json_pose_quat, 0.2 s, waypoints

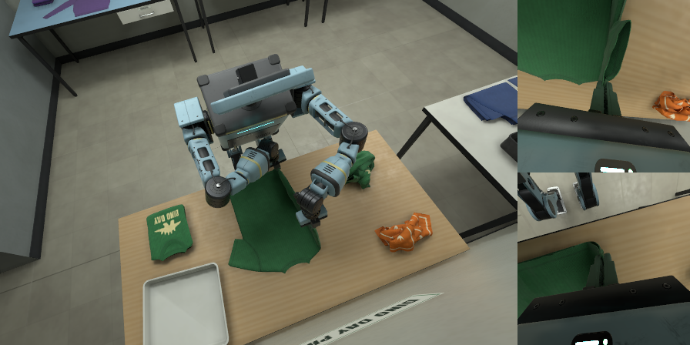R 241 71 64, -1 22 -98, 0 98 22, 4. L 598 86 144, 18 10 -98, 0 99 10, 3. Base. Camera 821 -157 1131, -48 10 -87, 33 94 -7
{"right": {"position": [0.241, 0.071, 0.064], "rotation": [0.005, -0.001, -0.994, -0.109], "gripper": 0.004}, "left": {"position": [0.598, 0.086, 0.144], "rotation": [0.089, 0.004, 0.995, 0.050], "gripper": 0.003}, "base": [0.000, 0.000, 0.000]}

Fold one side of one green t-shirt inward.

{"right": {"position": [0.241, 0.059, 0.065], "rotation": [0.005, -0.001, -0.991, -0.135], "gripper": 0.006}, "left": {"position": [0.597, 0.048, 0.144], "rotation": [0.105, 0.004, 0.992, 0.064], "gripper": 0.006}}
